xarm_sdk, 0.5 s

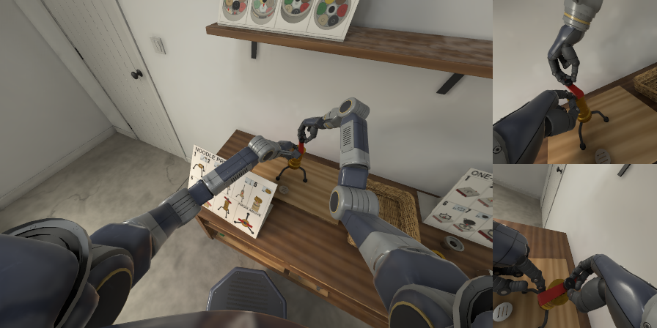R 686 -187 288, -5 7 -100, 83 56 0, 9, tips 15 36 123, 23 67 126, 5 52 120, -10 43 56, -22 41 51. L 584 -122 250, 3 -37 -93, -92 34 -17, 0, tips 33 -78 95, 29 -109 122, 5 -40 64, -10 -37 59, -22 -37 55. Base. Head 7 52. Camera 111 8 803, 61 7 -79, 12 -99 0
right.set_servo_cartesian([685.7, -187.2, 287.8, 180.0, -4.8, 123.9])
right.set_gripper_position(76)
right.move_thumb(14.7, 35.9, 122.5)
right.move_index(22.7, 66.7, 125.7)
right.move_middle(5.3, 52.4, 120.2)
right.move_ring(-10.0, 42.6, 55.9)
right.move_little(-21.9, 41.3, 50.9)
left.set_servo_cartesian([584.5, -122.4, 249.5, -169.9, -19.2, -113.6])
left.set_gripper_position(0)
left.move_thumb(32.8, -77.8, 94.8)
left.move_index(29.0, -108.6, 122.0)
left.move_middle(5.2, -40.1, 63.9)
left.move_ring(-9.5, -37.2, 58.5)
left.move_little(-22.0, -37.5, 54.6)
base.move(0.0, 0.0, 0.0)
head.move(6.9, 51.6)

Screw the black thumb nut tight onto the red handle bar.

right.set_servo_cartesian([684.3, -184.7, 288.0, 180.1, -5.0, 123.8])
right.set_gripper_position(2)
right.move_thumb(17.3, 51.8, 116.2)
right.move_index(22.3, 52.1, 121.2)
right.move_middle(5.8, 51.4, 121.4)
right.move_ring(-10.1, 41.7, 60.7)
right.move_little(-21.4, 40.8, 55.4)
left.set_servo_cartesian([584.3, -124.3, 249.6, -169.9, -19.0, -114.3])
left.move_thumb(33.0, -77.7, 95.3)
left.move_index(29.5, -110.2, 121.2)
left.move_middle(5.2, -40.7, 63.5)
left.move_ring(-9.5, -37.1, 59.2)
left.move_little(-22.0, -37.3, 54.1)
